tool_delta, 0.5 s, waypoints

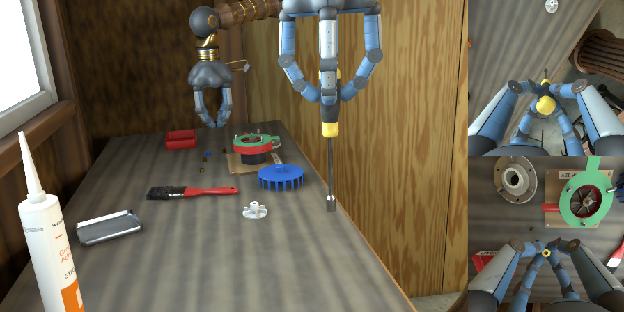R -82 325 1281, 1 100 -1, -65 0 -76, 12, tips 0 -16 178, 16 0 178, 0 16 178, -15 0 178. L 130 133 653, 0 100 0, 21 0 98, 26, tips 0 23 177, 22 0 178, 1 -23 178, -21 0 178. Base. Camera 1383, -3 32 95, 100 9 0

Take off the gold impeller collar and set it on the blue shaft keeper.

R457502539500499500488t500511494i485498491m501484491r515501491 L499500500500500498486t501484491i484497492m500524486r515501493 B500500500
